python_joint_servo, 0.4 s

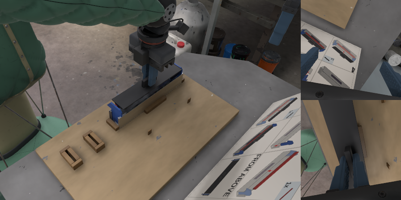R joints 131 13 -117 109 -54 67 1, 618 122 104, 0 -1 -100, 98 -22 0, 9. L joints 127 38 -112 80 117 -97 38, 858 268 282, 0 0 -100, 0 100 0, 110. Torso joints 489. Camera 868 -311 581, -33 58 -75, 85 53 5
right.servo_j([2.295, 0.219, -2.039, 1.896, -0.941, 1.164, 0.020])
right.gripper.move(0.009)
left.servo_j([2.215, 0.655, -1.949, 1.391, 2.047, -1.695, 0.670])
left.gripper.move(0.110)
torso.move(0.489)

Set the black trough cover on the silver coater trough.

right.servo_j([2.280, 0.207, -2.054, 1.905, -0.964, 1.148, 0.036])
right.gripper.move(0.000)
left.servo_j([2.215, 0.655, -1.949, 1.392, 2.047, -1.695, 0.671])
